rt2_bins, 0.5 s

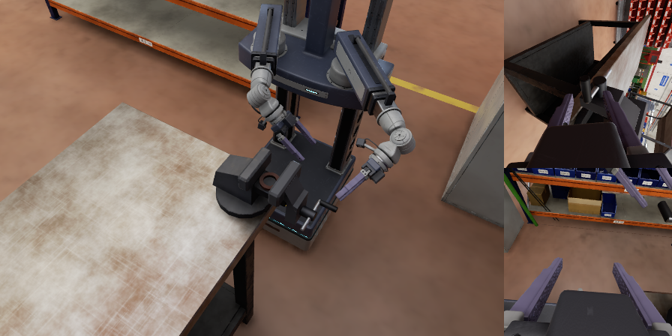R 427 200 71, -1 79 -62, 100 1 0, 76. L 559 379 97, 78 -38 -50, 54 0 84, 44. Camera 1289 520 1088, -53 -33 -78, -53 85 0

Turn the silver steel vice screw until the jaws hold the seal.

0 128 128 128 128 128 128 13 155 119 107 133 156 136 207
